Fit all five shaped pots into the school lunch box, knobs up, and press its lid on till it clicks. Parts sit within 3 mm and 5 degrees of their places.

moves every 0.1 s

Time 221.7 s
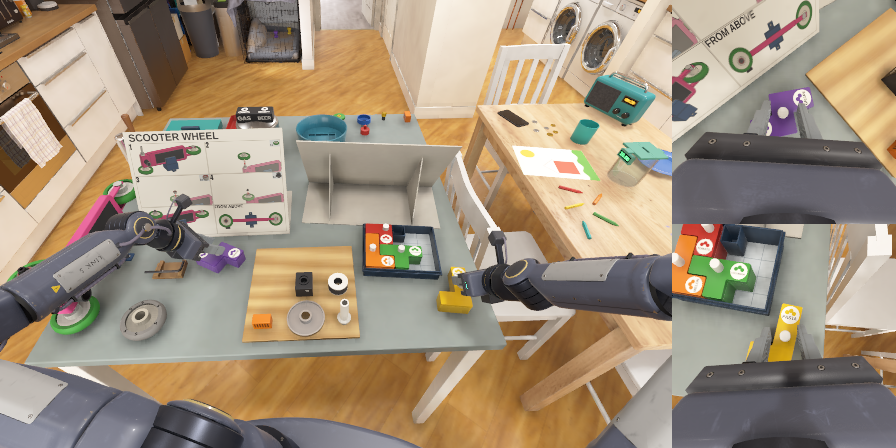C547 R580668354489581558598500519038e598556276 L425668380540579546575500434037e378603281 E513547

hold
hold
R500505501 L501505500
R500510502 L501510500501499500500
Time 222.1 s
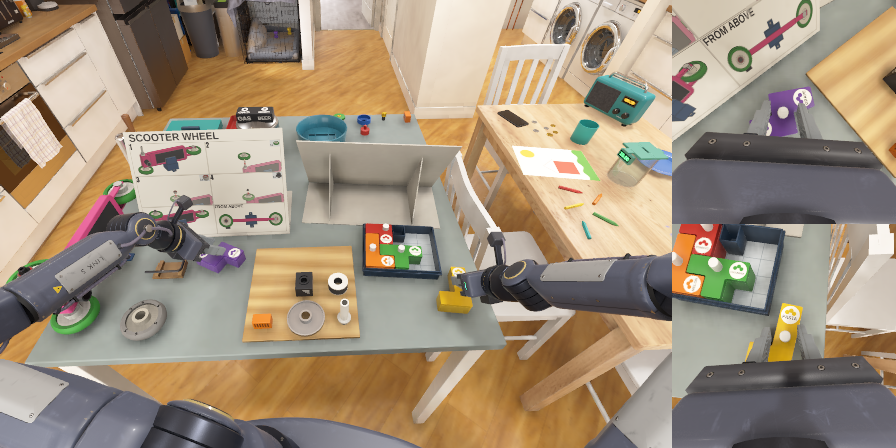C547 R580670354489581558598500519038e598557277 L425669380540579546575500434037e378603281 E513547

R501510501 L501510500
R500506500 L501507500
hold
L500500499
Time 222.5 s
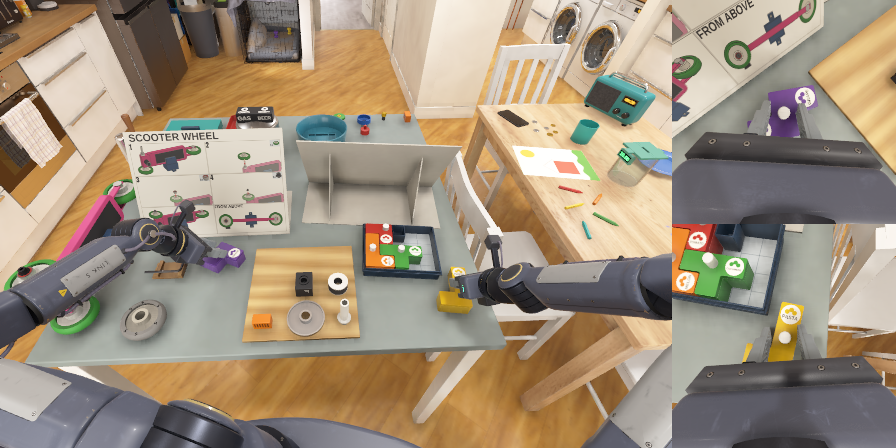C547 R580672355489581558598500519038e600560279 L425672381540579547575500434037e378605281 E513547

R501500498500500500462 L500499498500500500462
hold
hold
hold
